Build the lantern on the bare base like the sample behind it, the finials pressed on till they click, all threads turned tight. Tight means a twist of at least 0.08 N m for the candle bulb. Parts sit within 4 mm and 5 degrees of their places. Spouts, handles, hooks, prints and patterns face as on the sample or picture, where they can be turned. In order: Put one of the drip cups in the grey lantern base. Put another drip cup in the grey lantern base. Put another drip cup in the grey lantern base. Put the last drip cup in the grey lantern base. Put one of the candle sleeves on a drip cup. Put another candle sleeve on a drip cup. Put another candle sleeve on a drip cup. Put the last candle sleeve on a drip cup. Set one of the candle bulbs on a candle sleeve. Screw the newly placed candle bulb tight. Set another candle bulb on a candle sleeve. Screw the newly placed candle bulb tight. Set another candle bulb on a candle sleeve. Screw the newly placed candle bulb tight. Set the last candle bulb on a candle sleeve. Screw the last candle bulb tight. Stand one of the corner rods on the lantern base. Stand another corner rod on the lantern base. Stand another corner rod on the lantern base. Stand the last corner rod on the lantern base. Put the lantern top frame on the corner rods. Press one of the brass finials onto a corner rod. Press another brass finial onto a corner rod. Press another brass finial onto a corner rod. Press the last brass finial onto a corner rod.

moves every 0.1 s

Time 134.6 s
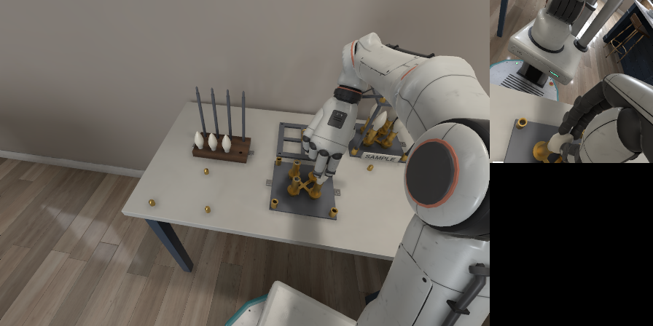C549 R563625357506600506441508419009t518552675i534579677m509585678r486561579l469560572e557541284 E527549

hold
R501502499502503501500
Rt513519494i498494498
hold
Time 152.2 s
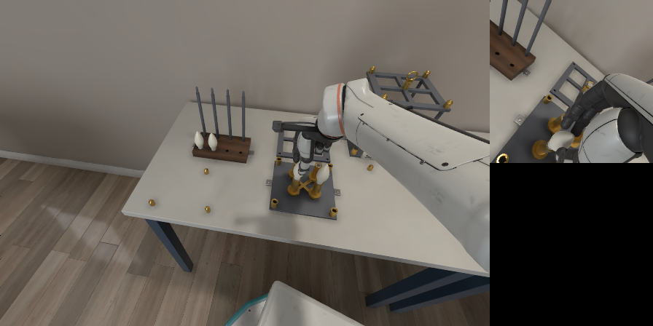C549 R545624360501600491506509599029t521541677i534592679m509591678r486557594l469556585e551532232 E527549

R501500500501475501500
R500499500500476501500
R500499500500476501500
R501500500500475501500
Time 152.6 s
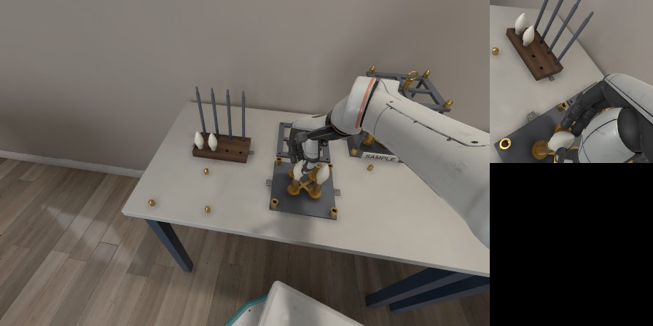C549 R545624360505600492469509595029t521541677i534592679m509591678r486557594l469556585e550532235 E527549

R501500500500473501500
R501500499500472502500
R500499500500470502500
R500500500500467501500
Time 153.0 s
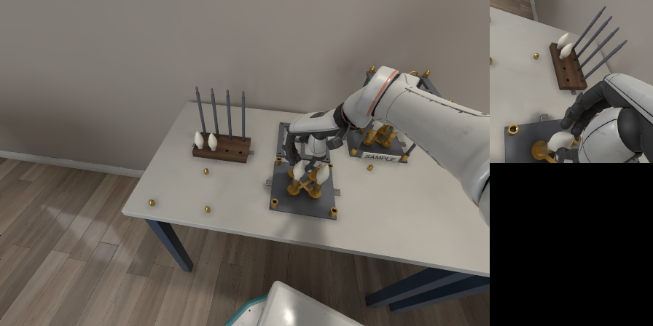C549 R545624360507600494431509572029t521541677i534592679m509591678r486557594l469556585e551531243 E527549

R500500500499463501500
R501500499499459501500
R501500499499457501500
R500500499499455500500
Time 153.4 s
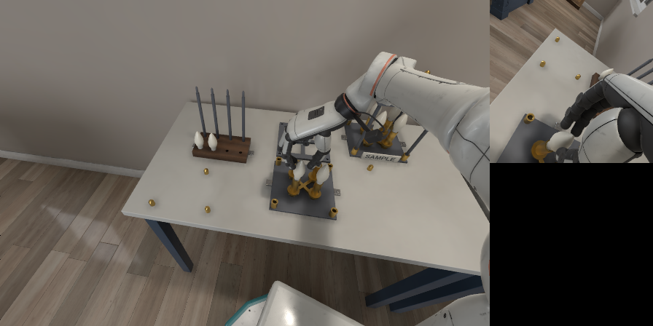C549 R545624360509600500402509519029t521541677i534592679m509591678r486557594l469556585e554533258 E527549

R500500500498459500500
R500500500498476501500
hold
hold
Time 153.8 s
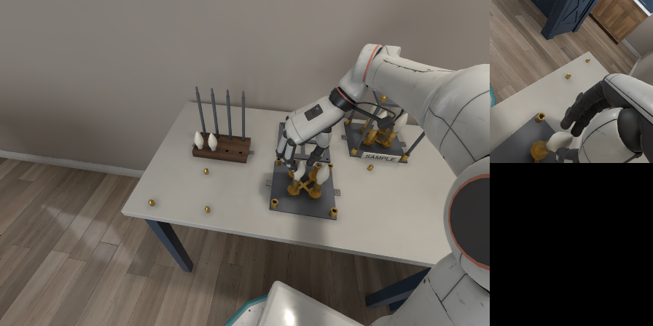C549 R545624360509600502401509488029t521541677i534592679m509591678r486557594l469556585e555535269 E527549

R501500499499500500500
hold
hold
R500500498t500505500i500494500m500495500
